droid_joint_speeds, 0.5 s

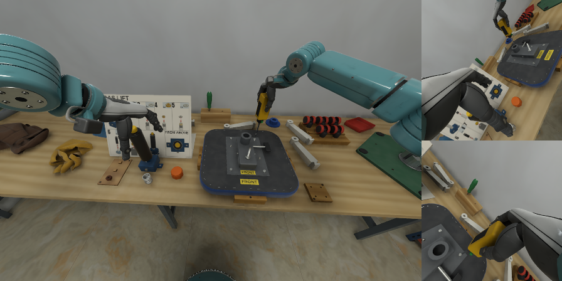R joints 102 33 -85 68 73 -65 29, 686 -217 1039, 0 0 -100, 99 14 0, 35, tips 15 21 124, 24 71 126, 6 71 125. L joints 125 62 -97 133 82 -68 51, 432 182 1078, 0 0 -100, -91 41 0, 96, tips 15 12 123, 21 -106 124, 4 -106 125. Torso joints 278. Base. Camera 162 0 1337, 72 1 -69, 1 -100 0

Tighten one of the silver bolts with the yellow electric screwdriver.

[-0.03, 0.02, -0.02, 0.03, -0.02, 0.04, 0.03, 0.79, 0.000, 0.000, 0.000, 0.000, 0.000, 0.000, 0.000, 0.000, 0.000, 0.00, 0.00, 0.00, 0.00, 0.00, 0.00, 0.00, 0.00, 0.000, 0.000, 0.000, 0.000, 0.000, 0.000, 0.000, 0.000, 0.000, 0.000, 0.000, 0.000, 0.000]
